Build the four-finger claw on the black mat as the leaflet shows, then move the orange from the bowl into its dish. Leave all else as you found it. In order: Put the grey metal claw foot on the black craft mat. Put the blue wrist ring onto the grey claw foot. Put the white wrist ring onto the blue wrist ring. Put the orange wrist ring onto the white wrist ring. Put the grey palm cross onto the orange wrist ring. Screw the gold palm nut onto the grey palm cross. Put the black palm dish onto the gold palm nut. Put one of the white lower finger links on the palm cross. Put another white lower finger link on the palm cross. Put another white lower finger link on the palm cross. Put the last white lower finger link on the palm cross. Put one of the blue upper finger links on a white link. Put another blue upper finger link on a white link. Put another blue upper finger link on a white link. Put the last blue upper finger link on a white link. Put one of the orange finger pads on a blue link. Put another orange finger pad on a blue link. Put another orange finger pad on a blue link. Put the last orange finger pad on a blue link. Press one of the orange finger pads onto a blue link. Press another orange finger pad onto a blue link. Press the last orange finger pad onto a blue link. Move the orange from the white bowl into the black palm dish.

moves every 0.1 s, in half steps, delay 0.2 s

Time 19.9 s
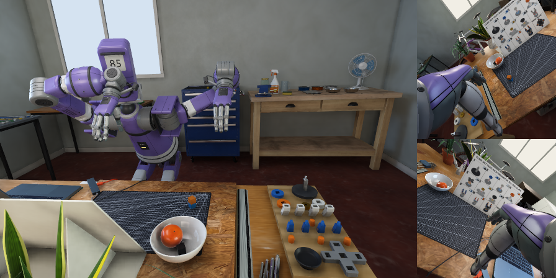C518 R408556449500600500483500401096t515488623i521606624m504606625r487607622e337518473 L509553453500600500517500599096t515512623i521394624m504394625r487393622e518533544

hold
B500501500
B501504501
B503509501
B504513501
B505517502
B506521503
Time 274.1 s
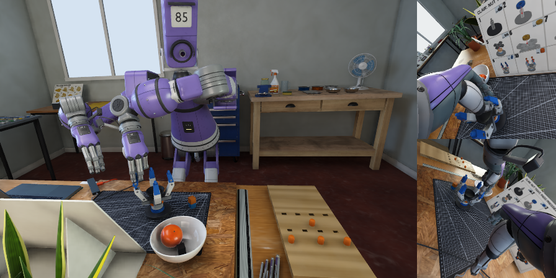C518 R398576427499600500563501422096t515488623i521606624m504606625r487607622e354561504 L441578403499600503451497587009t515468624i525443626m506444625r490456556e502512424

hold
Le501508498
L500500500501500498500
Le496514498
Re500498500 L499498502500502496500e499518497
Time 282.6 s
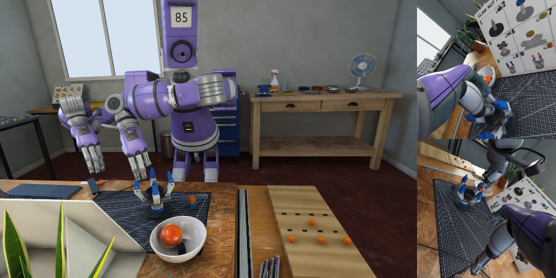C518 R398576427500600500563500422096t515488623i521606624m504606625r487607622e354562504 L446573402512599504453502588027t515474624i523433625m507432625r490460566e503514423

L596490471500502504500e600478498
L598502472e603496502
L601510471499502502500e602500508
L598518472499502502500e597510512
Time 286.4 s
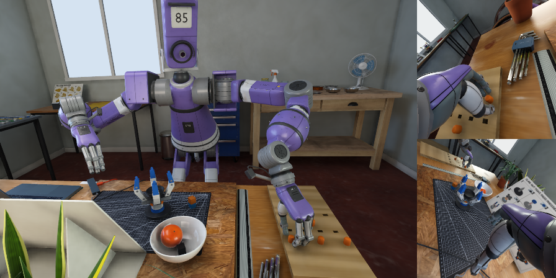C518 R398576427499600500563501422096t515488623i521606624m504606625r487607622e354562503 L551610370500600500459500591027t515474624i523433625m507432625r490460566e580529449

hold
Lt500495500i500505500m500505500
Lt500496500i500505500m500506500
Lt500496500i500505500m500505500
Lt500496500i500505500m500506500
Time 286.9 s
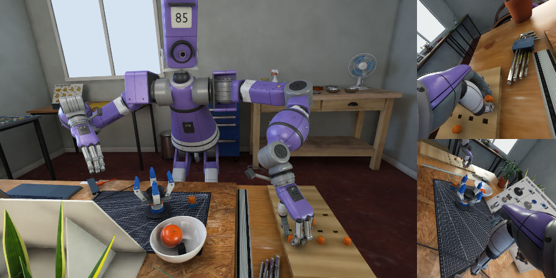C518 R398576427499600500563501422096t515488623i521606624m504606625r487607622e354562503 L551610370500600500459500591016t515469624i523438625m507437625r490460566e580529449

Lt500498500m500506500
Li500502499m500501499
Lt501493498i500503499m500502498r500500499
Lt501488496i499504498m499503497r500500497
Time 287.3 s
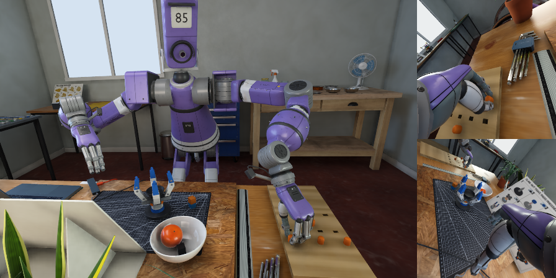C518 R398576427499600500563501422096t515488623i521606624m504606625r487607622e354562503 L551610370500600500459500591010t515468625i524442626m507443626r490460566e580529449

L500498500
L500494500i499506498m499505498r500500497
L495484502499502502500r500500497
L486472506499504502500r500500497
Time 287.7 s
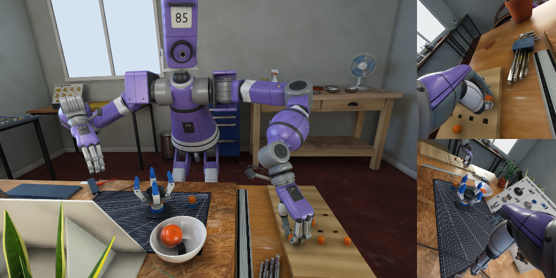C518 R398576427499600500563501422096t515488623i521606624m504606625r487607622e354562503 L551610370500600500459500591007t515465624i524442625m506443625r490460563e580529449

L470460514500510500500t501490497r500500497
L455454522502516501500r500500497e508476511
L437452530501522503500e508476511
L424452537499526502500t501489497i498506498r500499497e508480511
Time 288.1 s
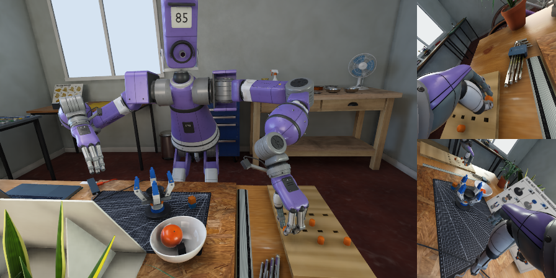C518 R398576427499600500563501422096t515488623i521606624m504606625r487607622e354561503 L545602373499600500466500594007t515465624i524443625m506444625r490460559e582525451

L415454541499530502500e505486507
L413454541499532502500e500484500
L410458543501532503500r500499499e493484492
L412460542501530503500e490484488
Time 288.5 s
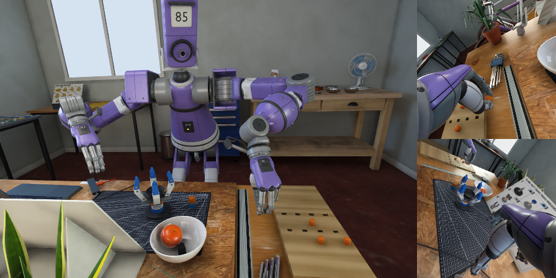C518 R399576427499600500563501422096t515488623i521606624m504606625r487607622e354561504 L527591382498600499487501599007t515465624i523442625m506444625r490459556e582522452

L410460543498530504500e488484485
L410462543498532504500e481482481
L410464543498532504500e478478477
L410468543499532502500
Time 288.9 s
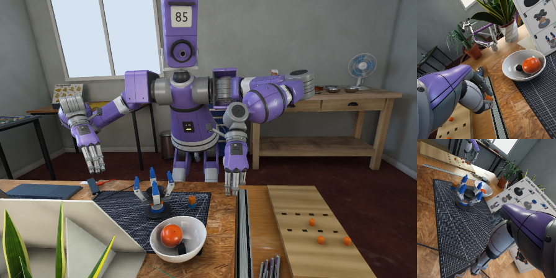C518 R399576427499600500563501422096t515488623i521606624m504606625r487607622e354561504 L508583392496600498511502599007t515465624i523442625m506444625r490458556e579518449

L409470545499532502500
L409472545498532504500
L407474544498532504500e456478463
L410480543498532504500e451476463
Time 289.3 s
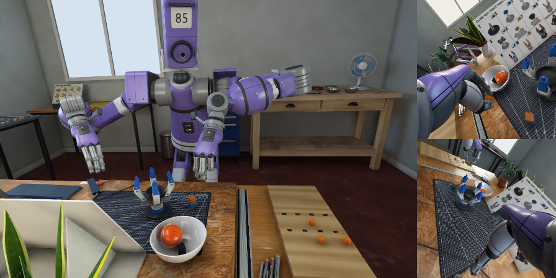C518 R398576427499600500563501422096t515488623i521606624m504606625r487607622e354562503 L488576402494600498534504594006t515465624i523442625m506444625r490458556e572514442

L419488539498528504500
L431494534497524501500
L449500523497518501500
L469504516499512502500
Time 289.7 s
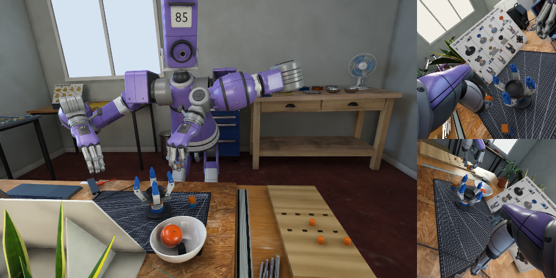C518 R398576427499600500563501422096t515488623i521606624m504606625r487607622e354561503 L470573411493600498553506584006t515465624i523442625m506444625r490458556e561511434

L485506508
Lt500489497i499507498r500499500
hold
hold
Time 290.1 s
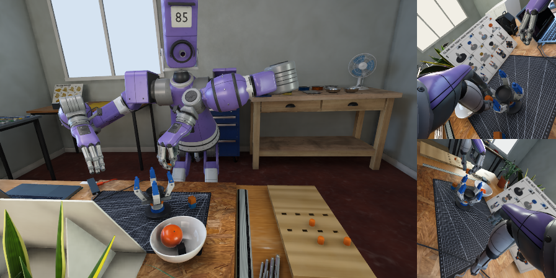C518 R398576427499600500563501422096t515488623i521606624m504606625r487607622e354561503 L465574413492600498558507581007t515465624i524442625m506443625r490458556e558511432

hold
hold
L500504500
L498508499501502498500
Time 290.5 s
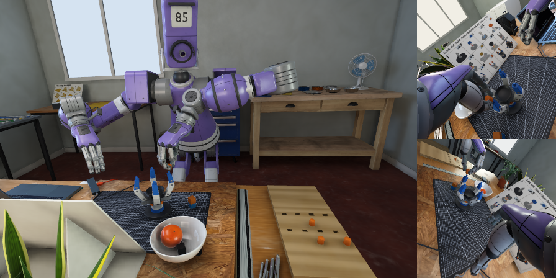C518 R398576427499600500563501422096t515488623i521606624m504606625r487607622e354561503 L465574413492600498558507581007t514465624i524443625m506443625r490457556e558511432

L498510499
L498510499504500497500
L499512497
L498510499
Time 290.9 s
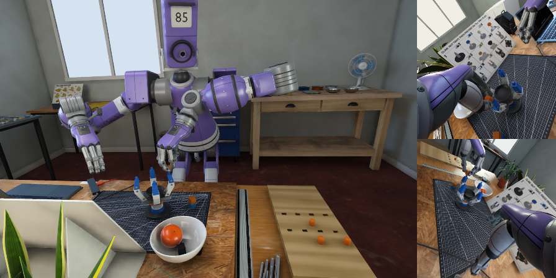C518 R398576427499600500563501422096t515488623i521606624m504606625r487607622e354561503 L465575413493600498559506581007t514465624i524443625m506443625r490457556e558512432

L500508500501500498500
hold
Lm501504499
hold
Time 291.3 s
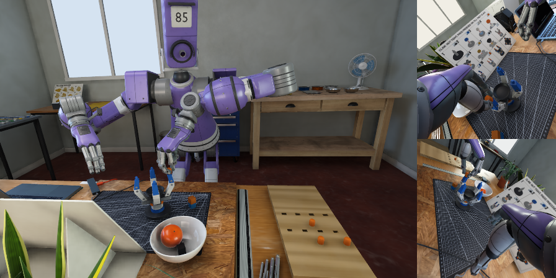C518 R398576427499600500563501422096t515488623i521606624m504606625r487607622e354561503 L465577413494600500558504581007t514465624i524443625m506443625r490457556e557513431

hold
Lt501494498i499503499m500502499
Lt500501500i499500500m499500500
Li500499500m499499500
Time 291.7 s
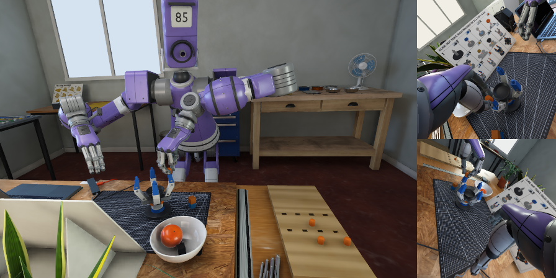C518 R398576427499600500563501422096t515488623i521606624m504606625r487607622e354561503 L465577413494600500558504581008t514465624i524443626m507443626r490457556e557513431

Lt500501500i500498500m499498500
Lt500502500i500498500m500498500
Lt500503500i500497500m500497500
Lt500508500i500492500m500492500r500502504
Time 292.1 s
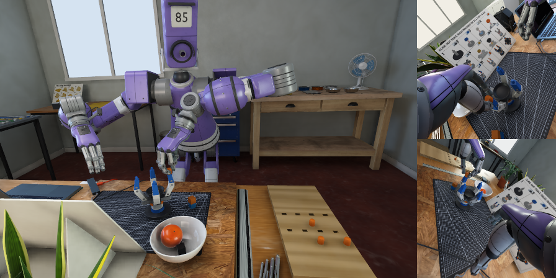C518 R398576427499600500563501422096t515488623i521606624m504606625r487607622e354561503 L465577413494600500558504581011t514467625i524440626m506441626r490457556e557513431

Lt501506500r500501505
Lr500501505
Lm501498500r500501505
Lr500501505
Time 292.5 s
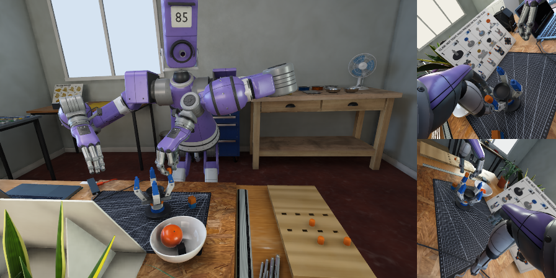C518 R398576427499600500563501422096t515488623i521606624m504606625r487607622e354561503 L465577413494600500558504581026t515474625i524433626m506433626r490458560e557513431

Lr500501504
hold
hold
L500498500
L500496500
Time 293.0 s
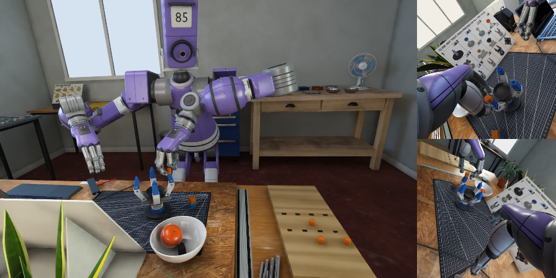C518 R398576427499600500563501422096t515488623i521606624m504606625r487607622e354561503 L465577413494600500558504581027t515474625i524432626m507433626r490460566e557513431

L504488500
L513478498500498500500
L529472492500496500500e527480521
L548474487500494500500e544484532
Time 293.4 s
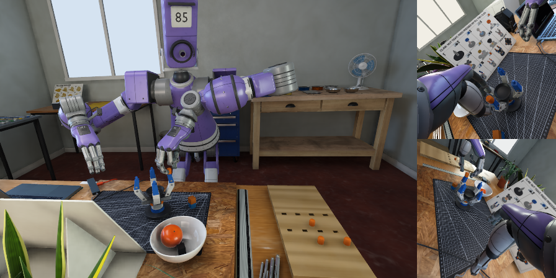C518 R398576427499600500563501422096t515488623i521606624m504606625r487607622e354561503 L466575412494600500558504581027t515474625i524432626m507433626r490460566e558511432

L569484480501490498500e555492542
L587496476501488498500
L597506474501486498500
L602516474501486498500
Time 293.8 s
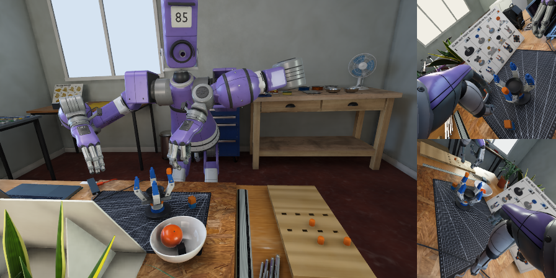C518 R398576427500600500563500422096t515488623i521606624m504606625r487607622e354562503 L481571408495600500552503585027t515474625i524432626m507432626r490460566e570510441

L604524473501486498500e557528564
L602526474501486498500e552522565
L602528474501484498500
L599528475502486496500
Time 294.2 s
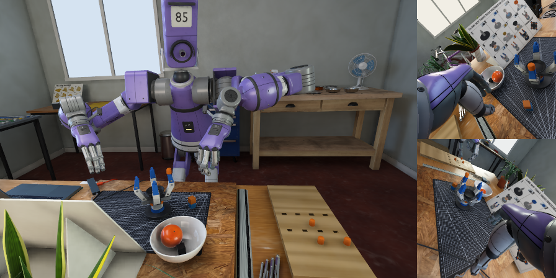C518 R398576427499600500563500422096t515488623i521606624m504606625r487607622e354562504 L503575402495600500543502590027t515474625i524432626m507432626r490460566e584516456

L599528475500486496500
L601532476499486497500
L600534478501486498500
L600534478501486498500
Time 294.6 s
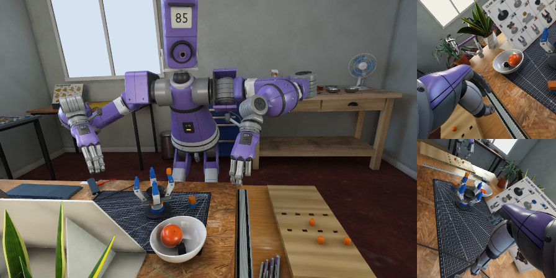C518 R398576427499600500563500422096t515488623i521606624m504606625r487607622e354562503 L525582396497600500533501594027t515474625i524432626m507432626r490460566e591522468

L597536478499486497500e513510532
L600538478499484497500e508506527
L597538478499486497500
L598544481501486498500
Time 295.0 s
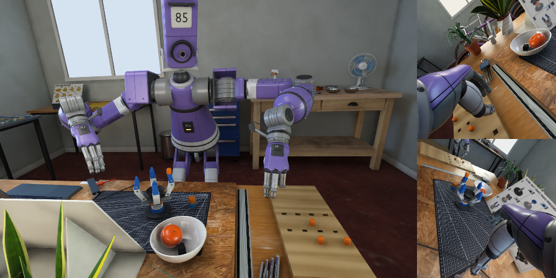C518 R398576427499600500563500422096t515488623i521606624m504606625r487607622e354561504 L547590391498600500522501597027t515474625i524432626m507432626r490460566e594525475

L591540482501486498500
L576534483499488497500
L560528489499492497500
L540520492498494499500
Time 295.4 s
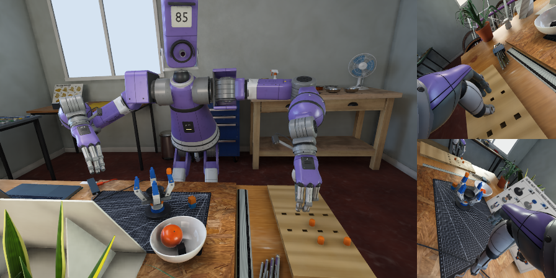C518 R399576427499600500563500422096t515488623i521606624m504606625r487607622e354561504 L567599386499600500512500599027t515474625i524432626m507432626r490460566e595527477

L523512494
hold
L502500501
hold
